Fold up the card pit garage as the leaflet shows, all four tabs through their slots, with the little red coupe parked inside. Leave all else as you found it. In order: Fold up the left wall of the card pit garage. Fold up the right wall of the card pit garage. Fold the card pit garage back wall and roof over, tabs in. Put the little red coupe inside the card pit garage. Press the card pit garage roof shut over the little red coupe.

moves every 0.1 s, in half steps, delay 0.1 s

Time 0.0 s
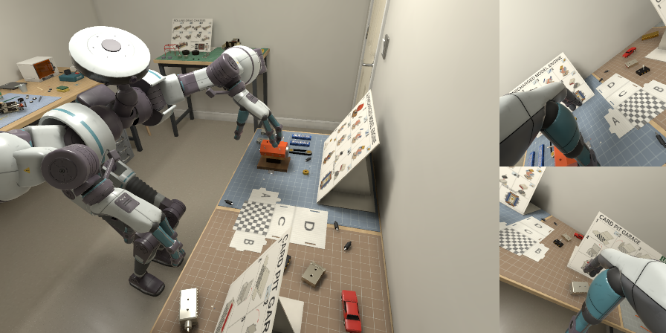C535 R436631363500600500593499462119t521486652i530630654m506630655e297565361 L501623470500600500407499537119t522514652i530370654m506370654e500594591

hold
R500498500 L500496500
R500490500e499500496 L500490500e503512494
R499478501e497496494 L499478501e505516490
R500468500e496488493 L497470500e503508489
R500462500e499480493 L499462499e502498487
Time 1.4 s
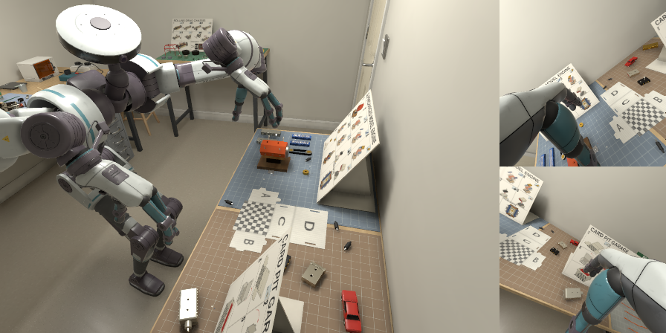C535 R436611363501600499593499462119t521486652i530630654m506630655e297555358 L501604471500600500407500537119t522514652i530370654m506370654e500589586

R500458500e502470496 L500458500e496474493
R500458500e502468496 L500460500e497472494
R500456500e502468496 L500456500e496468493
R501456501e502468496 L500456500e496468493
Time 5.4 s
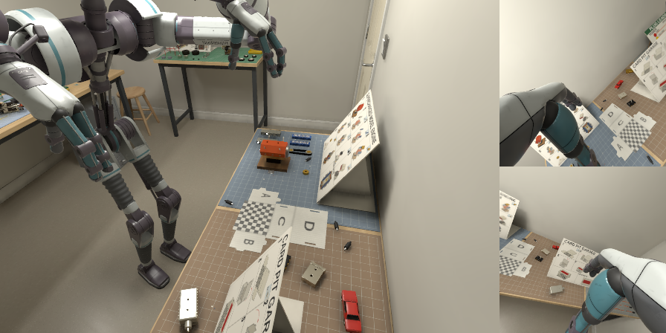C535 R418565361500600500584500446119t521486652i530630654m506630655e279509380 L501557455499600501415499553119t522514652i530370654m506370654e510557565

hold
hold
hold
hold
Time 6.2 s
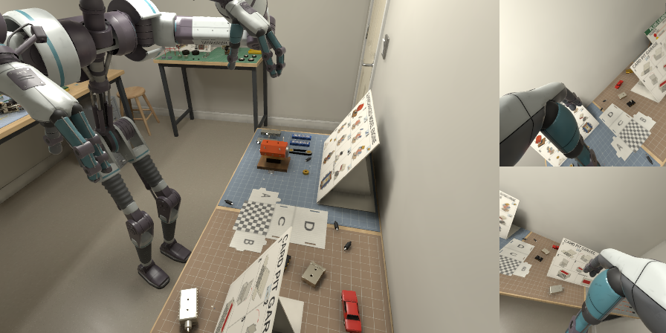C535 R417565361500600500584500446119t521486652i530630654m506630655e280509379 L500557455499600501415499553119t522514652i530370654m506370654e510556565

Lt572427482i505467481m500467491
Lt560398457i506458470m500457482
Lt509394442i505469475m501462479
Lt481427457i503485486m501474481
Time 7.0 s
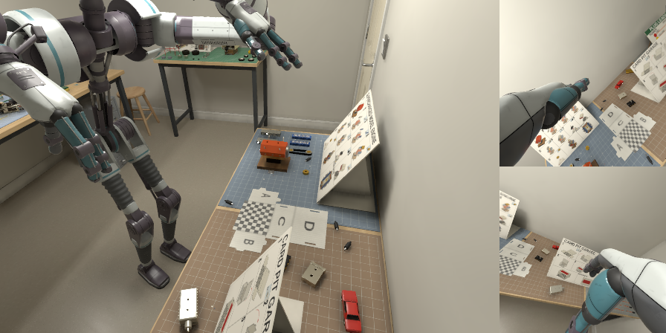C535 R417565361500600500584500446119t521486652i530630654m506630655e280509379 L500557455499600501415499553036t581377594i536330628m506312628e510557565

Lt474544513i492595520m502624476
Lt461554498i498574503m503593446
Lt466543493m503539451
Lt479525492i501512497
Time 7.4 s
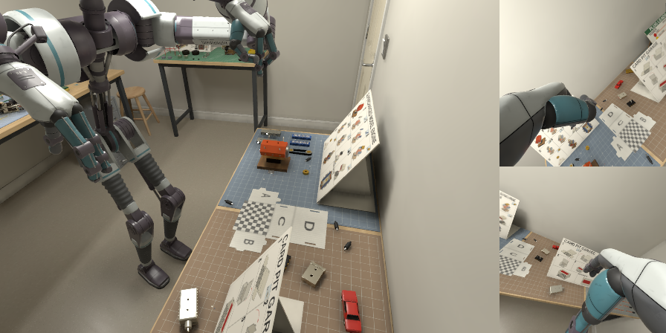C535 R417565361500600500584500446119t521486652i530630654m506630655e280509379 L500557455499600501415499553000t553418609i525428657m507439617e510557565

Lt489510496m500502492
Lt489505495i499496500m500500494
Lt493502497 B506500500
Lt497501497i500501499 B519501500
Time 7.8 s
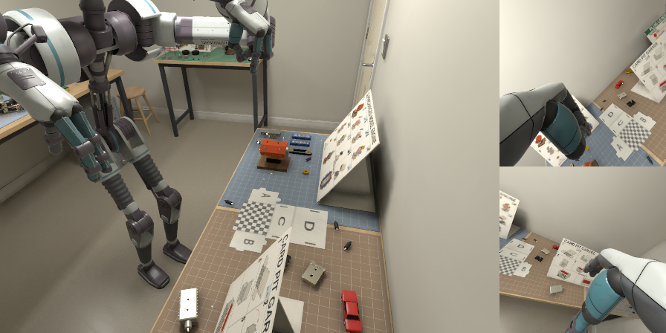C535 R417565361500600500584500446119t521486652i530630654m506630655e280509379 L500557455499600501415499553000t533445604i526438654m508446595e510557565

Lt498501497i500502499 B533502500
Li500501501 B538502500
Li500502500 B531501500
Li500503500
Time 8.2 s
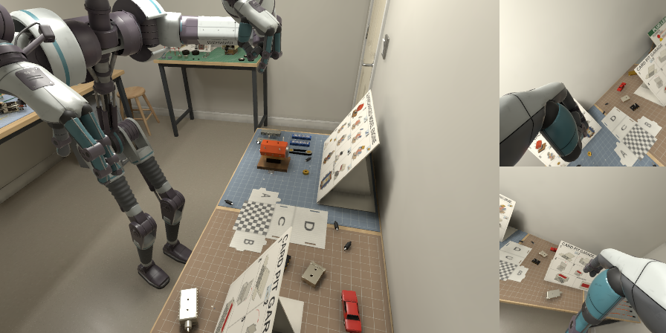C535 R426564356501600499584499446119t521486652i530630654m506630655e289509374 L509557450500600500415500553000t530445600i526441653m508445593e519556560

Li500501500
hold
hold
hold
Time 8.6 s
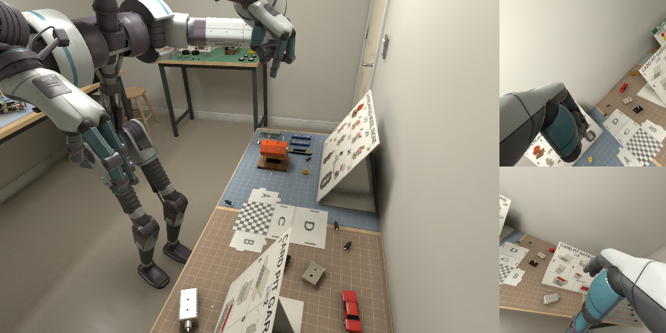C535 R430564353500600500584500446119t521486652i530630654m506630655e292508372 L513557448499600501415499553000t530446600i526440654m508445593e523556558

hold
hold
hold
hold
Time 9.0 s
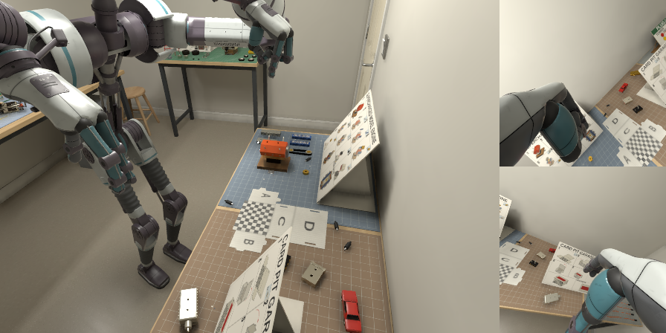C535 R431565353500600500584500446119t521486652i530630654m506630655e292509372 L514558447499600501415499553000t530446600i526440654m508445593e522557558

hold
R500508503 L497506500500496500500
R513552512500498493500 L499546502500480507500e501488516
R521596526502494487500 L494586505498462513500e503474530
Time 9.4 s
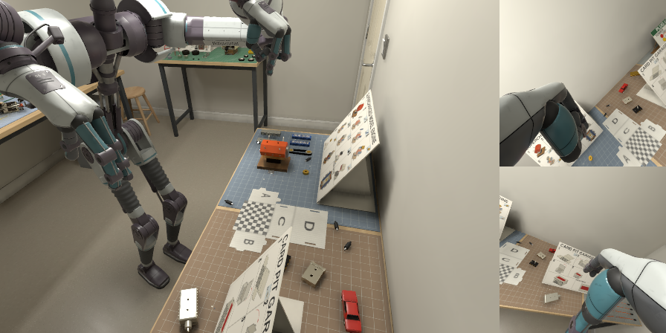C535 R429565354500600499584499446119t521486652i530630654m506630655e292509372 L512557448500600500415499553000t530446600i526440654m508446593e522557558

R518620539502492484500 L487604510496450515500e503466532
R516620545500492483500 L480604513496448515500e502466524
R519614552498494483500 L481600516497448518500e501464516
R521616558496494485500e500614487 L484606515497450518500e500466510
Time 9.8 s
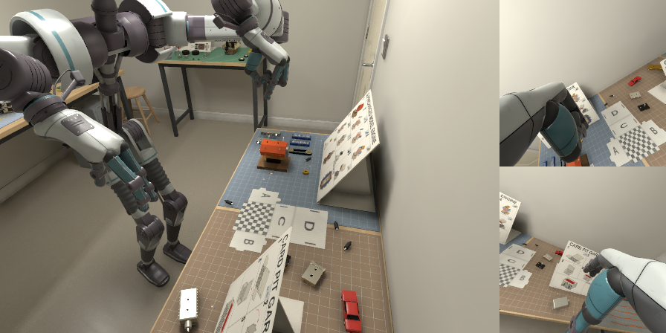C535 R434586360510599501586491450119t521486652i530630654m506630654e290528368 L510577450490599497403491524000t530446600i526440654m508445593e523551563

R523612567495492486500e503636492 L486608515497450518500e499474502
R523606572493492490500e507660500 L486606512498448516500e500504493
R520604577492494491500e514674511 L483606512498448516500e500522490
R522598581490494493500e522668521 L480608513498450516500e501528488
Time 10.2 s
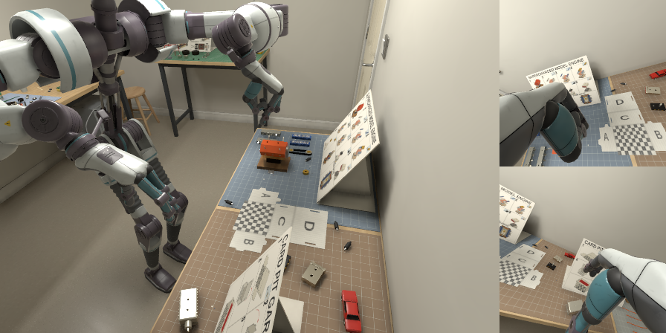C535 R438609373520598498587482455119t521486652i530630654m506630654e290556366 L506598452481598489403480488000t530446600i526440654m508445593e523547564

R524596585490494493500e524660531 L484602515496450515500e498538493
R529592589490492493500e530656540 L482606517497448518500e496560495
R535588591490492493500e533650550 L484608515497448518500e494572498
R541582593490490490500 L485610514498450516500e492574501
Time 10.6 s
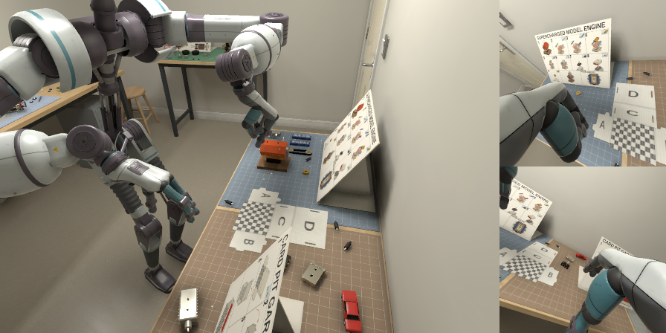C535 R443629390525596493588474461119t521486652i530630654m506630654e295590372 L502620455476595479417469455000t530446600i526440654m508445593e522556563

R549574591491490488500 L484612515496452515500e490574507
R556570592492488487500 L486614519498456513500e488574513
R563568589494488488500 L490600523498468509500e487562520
R566566582495488486500 L500580523499482504500e485556524
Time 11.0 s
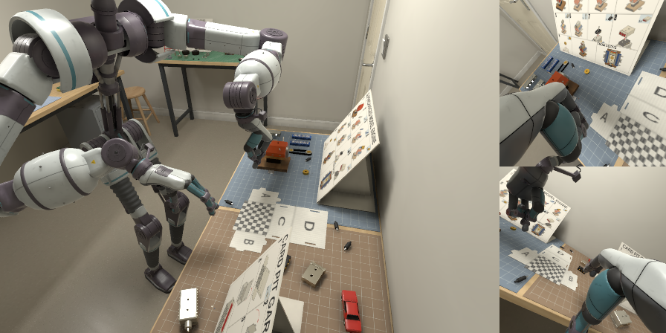C535 R453645409533594489588465469119t521486652i530630654m506630654e303618385 L498644457475591468441460430000t530446600i526440654m508445593e520571564

R557568557496492489500 L503560520e488544523
R542568531498494493500 L502542514
R527554510 L501520506
R516540499 L499510502
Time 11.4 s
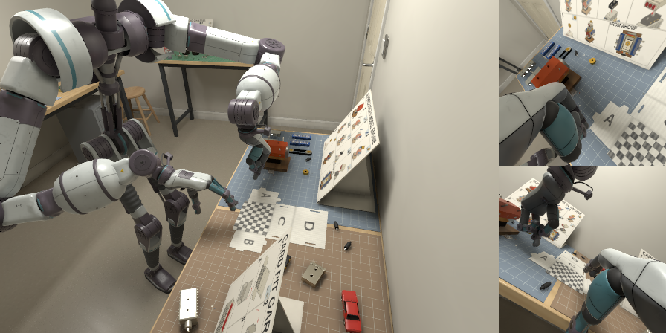C535 R466658422540591488588458476119t521486652i530630654m506630654e311635398 L498657462476591466447458426000t530446600i526440654m508445593e518580568

R508524496 L500504500
R502512497
hold
hold
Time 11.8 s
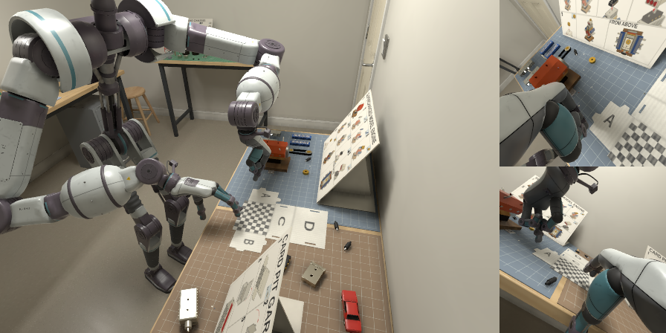C535 R468664422541591489587458476119t521486652i530630654m506630654e312637400 L498658462476591466447458426000t530446600i526440654m508445593e518581568

hold
R497524500500502500500 L503520502500502500500
R496546499 L504540505499504502500
R497550500500502500500 L502544507
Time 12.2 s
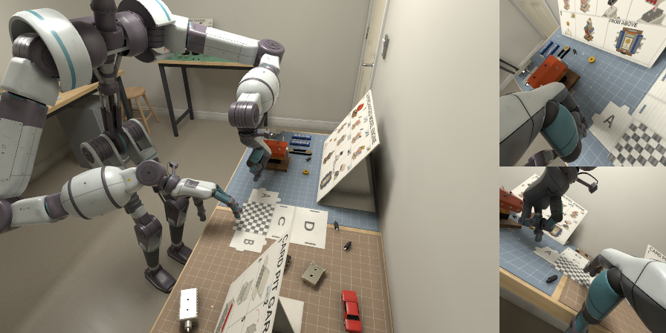C535 R467667422540591488587458475119t521486652i530630654m506630654e312637401 L499661462475591466447458426000t530446600i526440654m508445593e518581568

R500532500e494508511 L503530502
R497524500 L502520501
R497522500 L500516500
R498516499 L500506500
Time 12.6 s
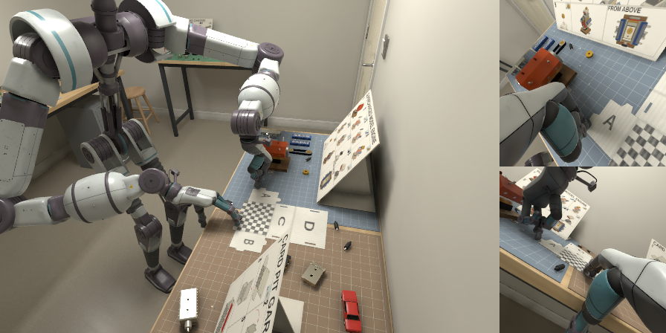C535 R467674422541591488587458475119t521486652i530630654m506631654e310640404 L499667463475591466446458427000t530446600i526441653m508445593e516585569

R500516500
R501514498
Rm500497501
Ri500498501m500496501 Li500498501
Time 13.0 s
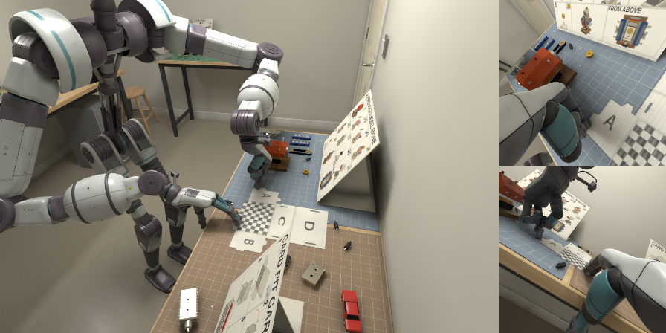C535 R467675422542590487586456475119t521486652i530631653m506633653e309640406 L499667463475591466446458427000t530446600i526442653m508445593e516585570

Ri500497501m500495502
L500504497
Ri500497501m500494502 L498504493e503494490
L497502488i499498501e502494484
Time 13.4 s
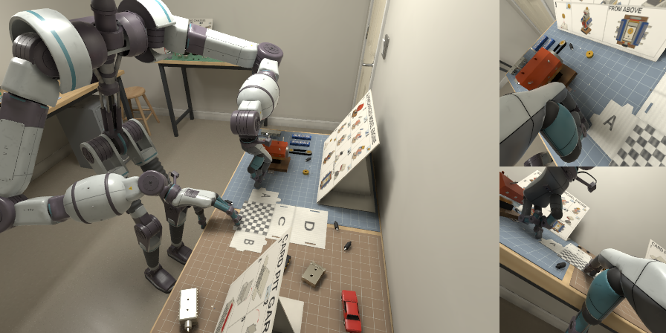C535 R467675422543589487586455475119t521486652i530630653m506632654e309640406 L499667463475591466446458427000t530446600i526442653m508445593e516585570

L496502485
Rm500494501 L496502485i499497501
R500512500 L497504488
Rm500493501 L498502489
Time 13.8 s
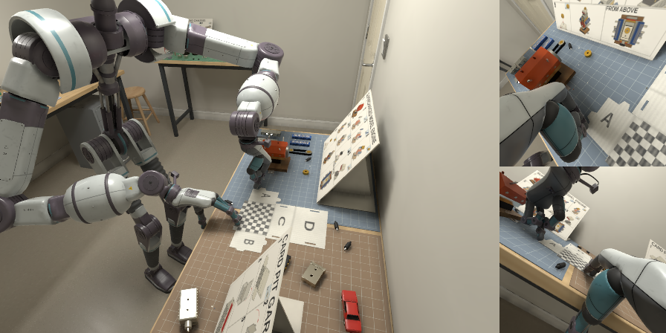C535 R467675422543589487586455475119t521486652i530630654m506632654e309640407 L498667461475591466446458427000t530446600i526440654m508445593e517584567

L499494492
L497482490
L498468486i500501500
Rm500492502 L498458483i500504499
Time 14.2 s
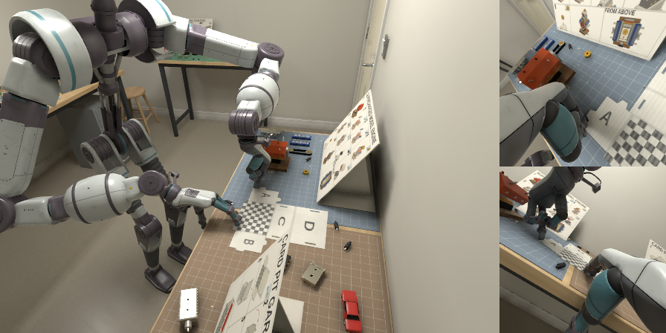C535 R467675422543589487586455475119t521486652i530630654m506632654e309641407 L498665460475591466446458427000t530446600i525435655m508445593e517584566

L495458476i500504499
Rm501492502 L492462471
L492472471i501507498
Rm501492502 L493484480i501507498
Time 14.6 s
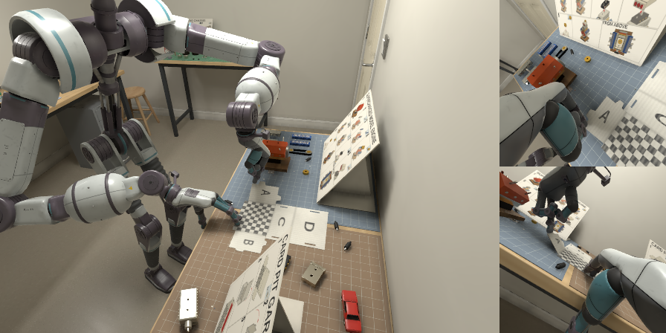C535 R467675422543589487586455475119t521486652i529629654m505631654e309641407 L497656456475591466446458427000t530446600i525433656m508445593e518581563

Rm501491502 L502500507i501508498e503492510
L510512530i501509497e502494534
Ri501498500 L515530544e498504546
L515542541i500501500e495512541
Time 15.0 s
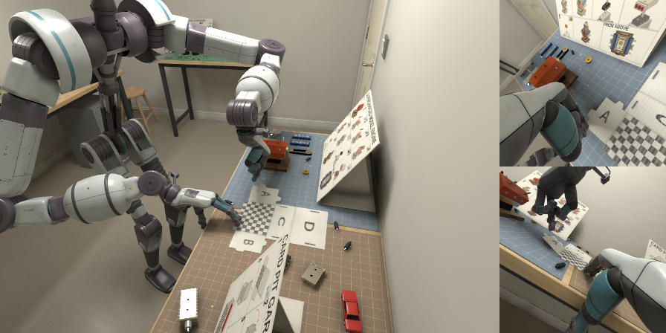C535 R467675422543589487586455475119t521486652i530629654m506631655e309641407 L498656459475591466446458427000t530446600i526442653m508445593e518580564

Rm501491501 L510548527500500500500i500498501
Ri501500500m501491501 L504542511
L500530500
Rm501491501 L499516494
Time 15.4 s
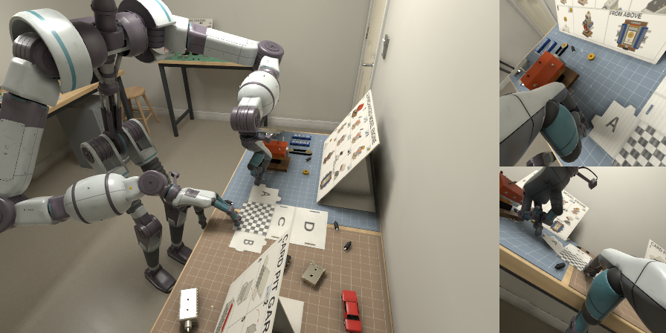C535 R467675422543589487586455475119t521486652i530628654m506630655e309641407 L499665464475591466446458427000t530446600i526440654m508445593e517583570

Ri500501499
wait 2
Ri500502499
hold
Ri500503498 L503502500
hold
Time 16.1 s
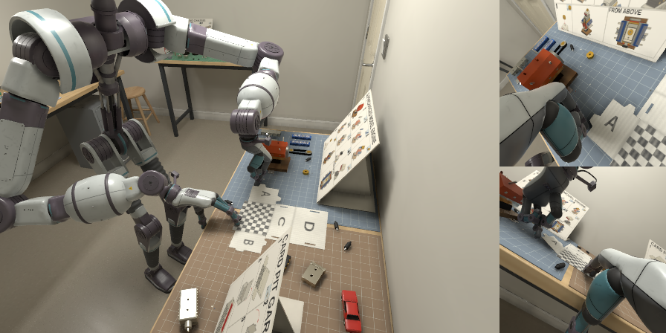C535 R467675422543589487586455475119t521486652i530628654m506631654e309641407 L499666463475591466446458427000t530446600i526440654m508445593e517584570

Ri500504498
Ri501505497 L501500498
hold
Ri501506497 L501500496
L500500487
Ri500506497m501490502 L495498476
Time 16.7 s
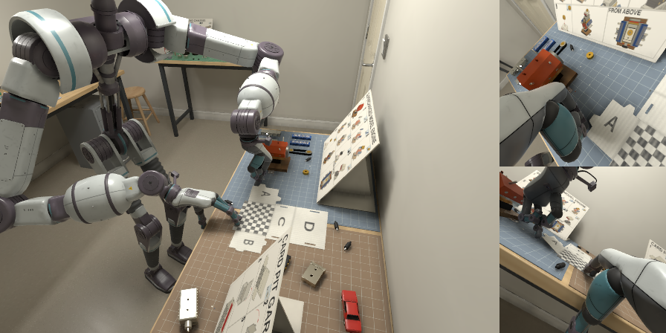C535 R467675422543589487586455475119t521486652i530630654m506631654e309641407 L499666463475591466446458427000t530446600i526440654m508445593e517584569

Ri500506497m501489502 L493494472
Ri500507497 L492486471
L493472470e504486471
Ri500504498 L491462466e505482466
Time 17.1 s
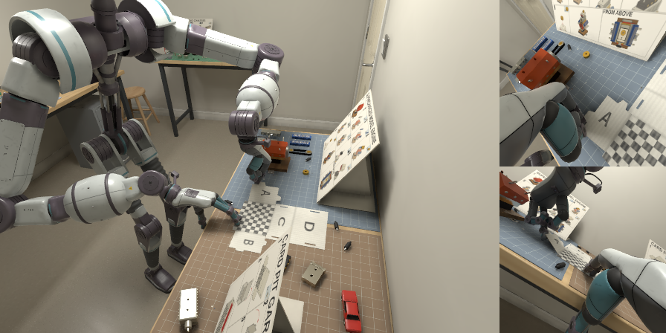C535 R467675422543589487586455475119t521486652i530631653m506631654e309641407 L498665458475591466446458427000t530446600i526440654m508445593e517585565

Ri500499500 L489460462e504484461
Ri500498501m501488502 L488466456i499500500e502490454
L493474445e499492447
L503484440i500501500
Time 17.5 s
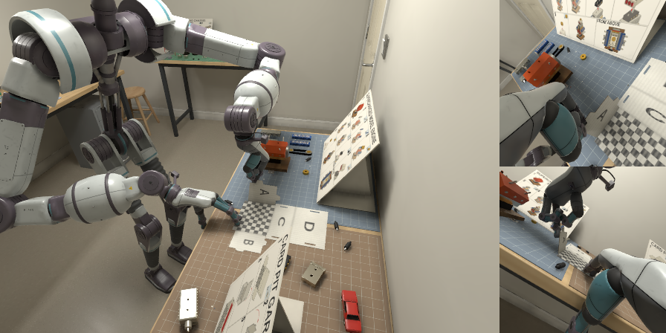C535 R467675422543589487586455475119t521486652i530630653m506631654e309641407 L496657450475591466446458427000t530446600i526440654m508445593e518582557

L513500435
Ri500499500 L522512434i500502499
L527524440
L528530449i500503499
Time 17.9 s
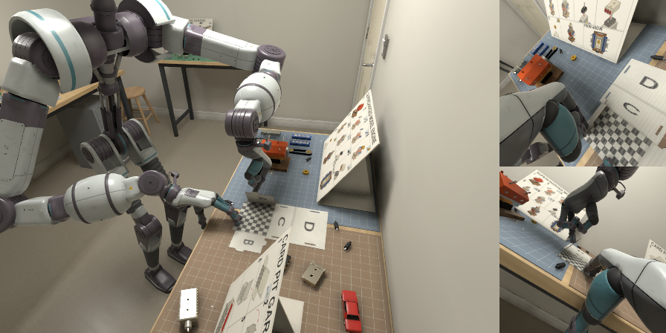C535 R467675422543589487586455475119t521486652i530631653m506631654e309641407 L498656437475591467446458427000t530446600i526440654m508445593e516582545

Rm501488502 L526534462e491508468
Ri500499501 L520534473i500503499e492506477
L514532485i500499500
Rm501487502 L506526492
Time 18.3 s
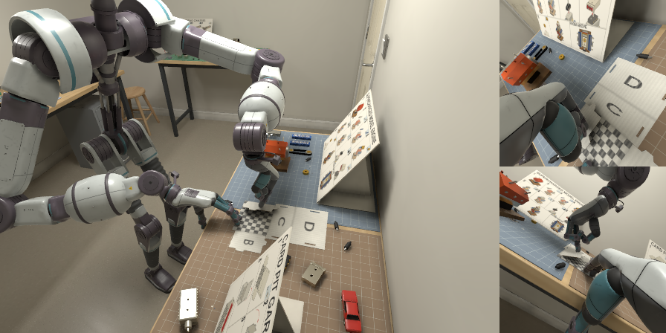C535 R467675422543589487586455475119t521486652i530630653m506631654e309641407 L503662429474591467446458427000t530446600i526442653m508445593e514584537

L504514495i499500500
hold
L501504498i500501500
Li499498500
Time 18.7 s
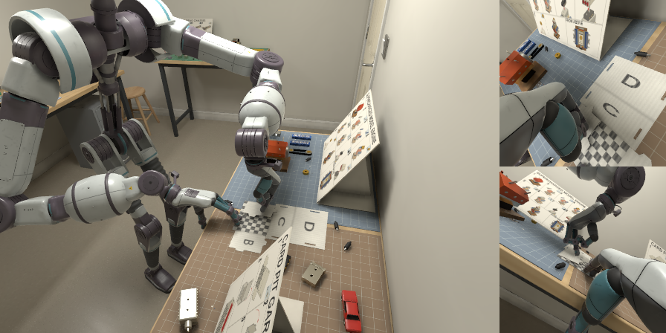C535 R467675422543589487586455475119t521486652i530630653m506631654e309641407 L504665428475591466446458427000t530446600i526443653m508445593e514585536

Ri500498500 Li499496501
hold
hold
Li499496501
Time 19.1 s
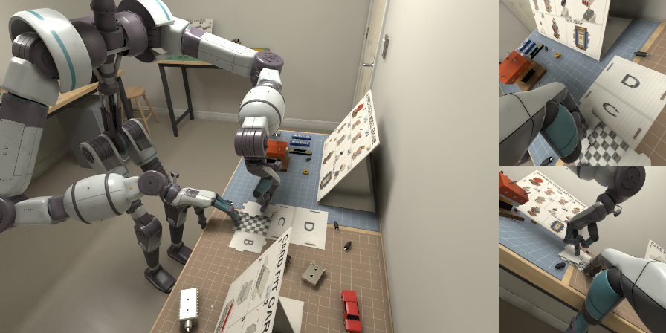C535 R467675422543589487586455475119t521486652i530629653m506631654e309641407 L504665428475591466446458427000t530447600i526443653m508445593e514585536

Ri500498501m501486502
Ri500496502 Li499495501
Ri500495502
Ri500494502 Li499494502
Ri500494501
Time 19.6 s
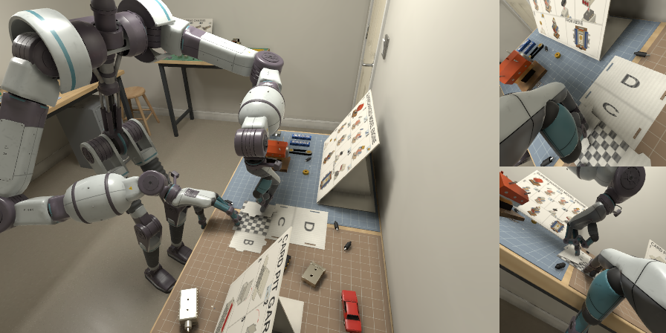C535 R467675422543589487586455475119t521486652i530628654m506630655e309641407 L504665428475591466446458427000t530447600i526442653m508445593e514585536

hold
Rm500487501 Li499494502
Ri500494501 Li498493502
Ri500492502
Ri500491502
Ri500490503 Li498493502
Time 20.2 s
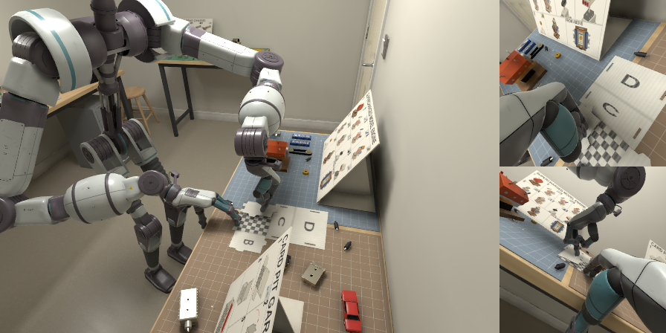C535 R467674422543589487586455475119t521486652i530626654m506629654e309641407 L504665428475591466446458427000t530446600i526441653m508445593e514585536

Ri500489503 L500502503i498493502
Ri500487503 L498486509503500500500i498492502
Ri500487503m501489502 L494468521505500496500
Ri500487503 L485454534508500493500i500499500
L474452545512500491500i500502500e512470511
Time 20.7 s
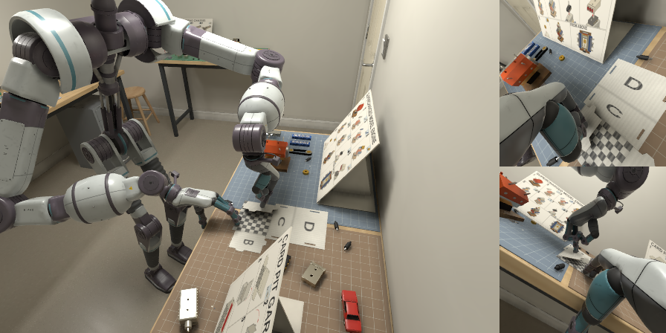C535 R468674421544589487586455475119t521486652i530624655m506628655e309640407 L503661431477592468445460426000t530446600i525437655m508445593e514584537

Rm501491501 L467462555514500491500e511472508
Rm501492501 L467474558517500490500i500501500
L472484551516500492500i500501500
Rm501493501 L478484539513500492500
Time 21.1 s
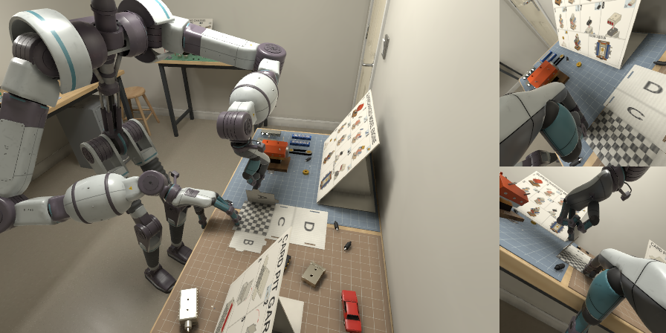C535 R467674422544589487586454475119t521486652i530625655m506628655e309641407 L497654442483596476443471423000t530446600i526439654m508445593e517579541

L486476515
L492470491
Rm501494500 L489478464
L484494451e489496447
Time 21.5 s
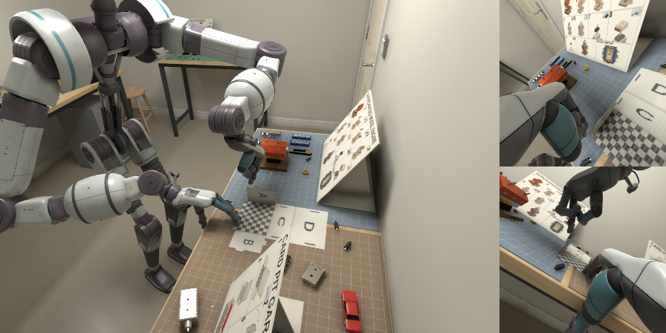C535 R467674422543589487586455475119t521486652i530625655m506628655e309641407 L494648444486597480442476422000t530446600i526440654m508445593e517577540

Rm501495500 L486516455e486504452
L492526471e489510472
Rm500496501 L500524497
L507514518
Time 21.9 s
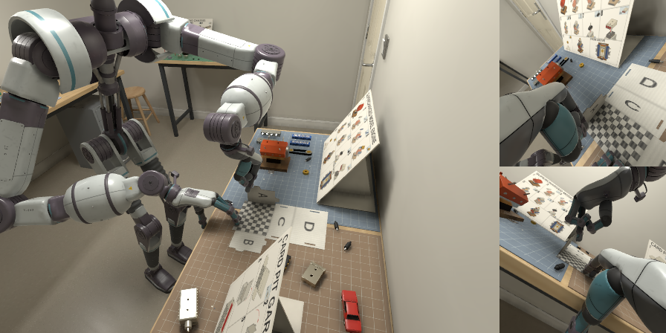C535 R467674421543589487586455475119t521486652i530625655m506628654e309640407 L491651436486597481442476422000t530446600i526440654m508445593e515577531

Rm500497501 L509504522
L505502514
hold
Rm500498501
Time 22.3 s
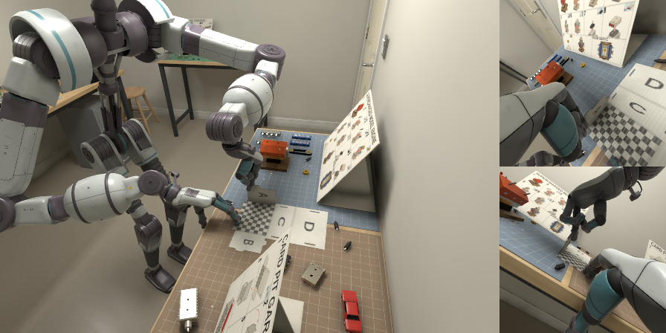C535 R467674422543589487586455475119t521486652i530625655m506628655e309641407 L493652440486597480442476422000t530446600i526440654m508445593e515578534

hold
hold
Rm500498500 L502502501
Rm500499500
L502502501
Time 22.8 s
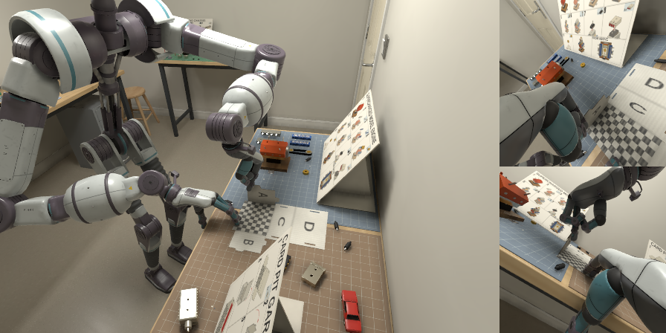C535 R467674422543589487586455475119t521486652i530625655m506629655e309641407 L493652440486597480442476422000t530446600i526440654m508445593e515578535

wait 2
Rm500499500
Rm500500501
Rm500500501
hold
Rm500500499
L501498498
R500510500 L501488488
R501504498 L502476477500502500500
R506498499 L511456468500514503500
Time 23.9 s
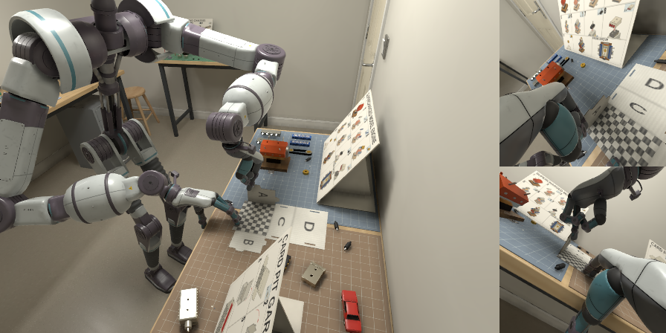C535 R467674422543589487586455475119t521486652i530625655m506630654e309640407 L493651440486597480442476422000t530446600i526440654m508445593e516578534

R510494497m500501500 L518446466499528504500e510436483
R512492497 L516458465498540506500e512422484
R513488500 L508482463498550506500e507444488
R511486508i500497500 L500502463498554509500e502476494
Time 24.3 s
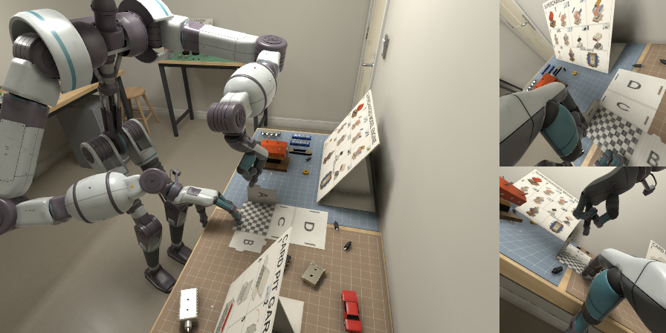C535 R469672421542590488586456475117t521486652i530617657m506630654e312640405 L495642433480597483430474433000t530446600i526440654m508445593e517567531

R510482523 L498506463497556508500e501488496
R510484550i500511498 L496506465497556508500e500492497
R512490571i500515497 L492506467497554508500e500494497
R513498577i500513497 L491506468497554508500
